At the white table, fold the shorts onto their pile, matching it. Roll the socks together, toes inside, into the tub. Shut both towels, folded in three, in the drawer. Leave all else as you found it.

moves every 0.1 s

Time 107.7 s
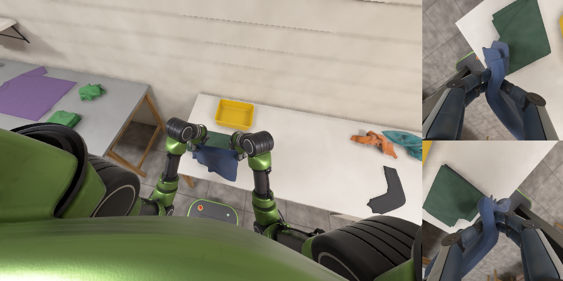C562 R529658313501600500550499413005t500488644i512509645m488511646e552655232 L485658324500600500576500565005t500514643i512493645m488490645e444655248

B487542500
B490535500
B492527500
B494519500
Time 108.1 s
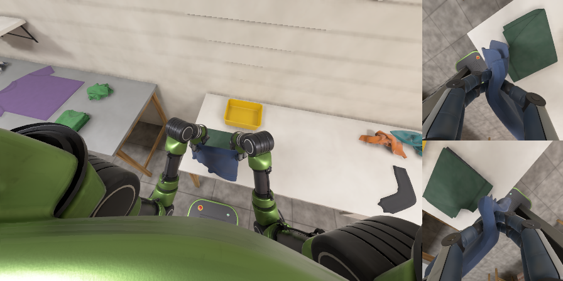C562 R530658314501600500550499413005t500488644i512509645m488511646e555655232 L486658324500600500576500565005t500514643i512493645m488490645e447655249

B497511500
hold
hold
hold
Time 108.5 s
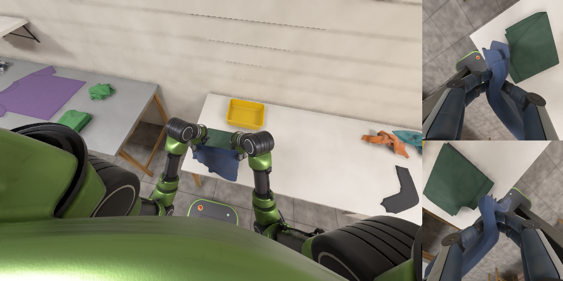C562 R529658313501600500550499413005t500488644i512509645m488511646e555655232 L485658324500600500576500565005t500514643i512493645m488490645e447655249

hold
hold
hold
hold
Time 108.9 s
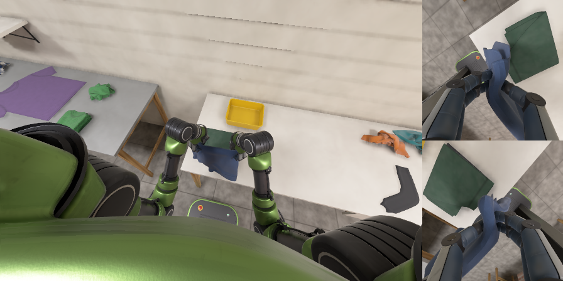C562 R529658313501600500550499413005t500488644i512509645m488511646e554655232 L485658323500600500576500565005t500514643i512493645m488490645e446655248

hold
hold
hold
hold
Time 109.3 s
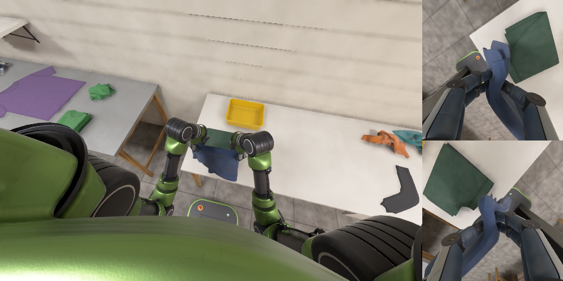C562 R529658313501600500550499413005t500488644i512509645m488511646e554655232 L485658324500600500576500565005t500514643i512493645m488490645e446655248

hold
hold
hold
hold
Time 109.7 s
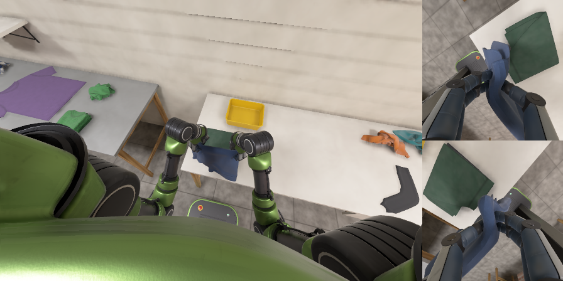C562 R529658313501600500550499413005t500488644i512509645m488511646e554655232 L485658324500600500576500565005t500514643i512493645m488490645e446655248

hold
hold
hold
Rm500491496
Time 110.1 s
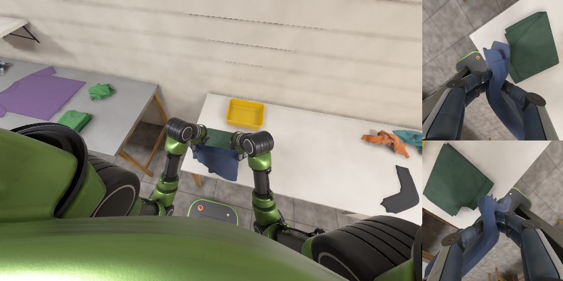C562 R529658313501600500550499413005t500488644i512509645m488511646e554655232 L485658324500600500576500565005t500514643i512493645m488490645e446655248

hold
hold
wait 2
R500500499 L500500499
R501504500 L501504500
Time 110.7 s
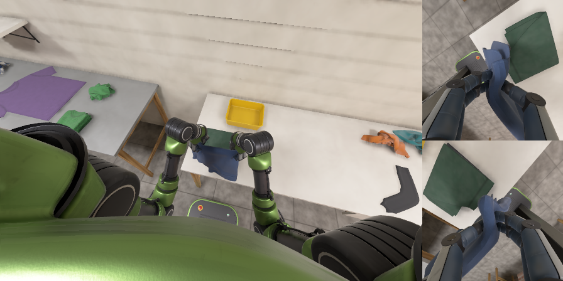C562 R529658313501600500550499413005t500488644i512509645m488511646e554655232 L485658324500600500576500565005t500514643i512493645m488490645e446655248

R502509502 L503509502
R504515506 L505515506
R506520509 L506520509
R507523512 L506522512
